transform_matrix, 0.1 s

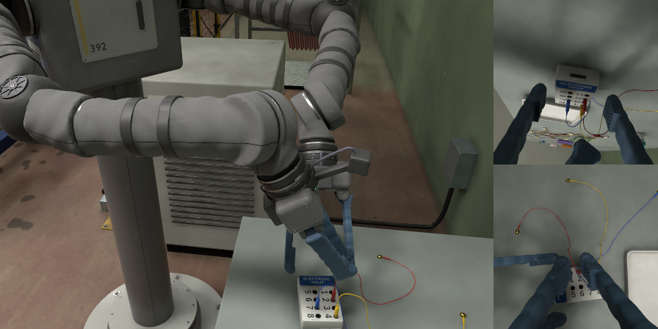R 758 25 105, 31 39 -87, 78 -63 0, 13. L 706 38 55, 50 -40 -77, 63 78 0, 76. Camera 1034 -351 553, -68 51 -53, 60 80 -1
right matrix: 0.540 0.780 0.315 0.758 0.677 -0.626 0.388 0.025 0.500 0.003 -0.866 0.105; gripper: 0.013
left matrix: -0.597 0.626 0.501 0.706 0.478 0.780 -0.405 0.038 -0.644 -0.002 -0.765 0.055; gripper: 0.076

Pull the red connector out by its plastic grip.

right matrix: 0.544 0.780 0.310 0.756 0.674 -0.626 0.393 0.024 0.500 -0.005 -0.866 0.084
left matrix: -0.596 0.627 0.503 0.711 0.478 0.779 -0.405 0.031 -0.646 -0.001 -0.764 0.030
